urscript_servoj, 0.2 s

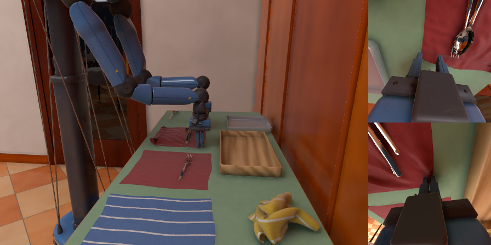R joints -23 18 68 0 -85 -68, 504 -34 13, 0 0 -100, 100 1 0, 7. L joints -1 9 84 0 -93 -88, 495 205 38, 0 0 -100, -100 -1 0, 38. Torso joints 728. Base. Camera 597 -1183 468, -14 95 -29, 99 14 -1
servoj([-0.4029, 0.3122, 1.1792, 0.0019, -1.4875, -1.1795]) # right
rq_move(236) # right
servoj([-0.0259, 0.1657, 1.4587, -0.0001, -1.6238, -1.5325]) # left
rq_move(152) # left
set_torso([0.728])
set_base([0.000, 0.000, 0.0000])

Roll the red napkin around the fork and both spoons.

servoj([-0.4024, 0.3124, 1.1750, 0.0029, -1.4844, -1.1800]) # right
rq_move(235) # right
servoj([-0.0269, 0.1655, 1.4363, 0.0001, -1.6016, -1.5316]) # left
set_base([0.000, 0.000, 0.0003])
